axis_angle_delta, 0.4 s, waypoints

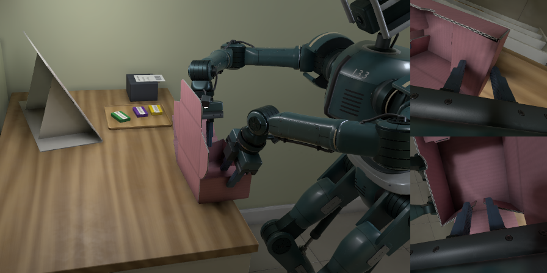R 496 -71 875, -2 28 -96, 100 8 0, 26. L 477 107 872, 20 -38 -90, -5 92 -40, 44. Base. Camera 838 1043 1464, -27 -86 -44, -96 26 7

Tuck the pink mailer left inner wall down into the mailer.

right position: 0.0 -0.5 -1.8; rotation: -0.79 0.60 -0.14 1.6; gripper: 2.9
left position: 0.9 -0.2 -1.7; rotation: 0.98 -0.19 0.05 15.0; gripper: 3.6
base: 0.0 0.0 0.0
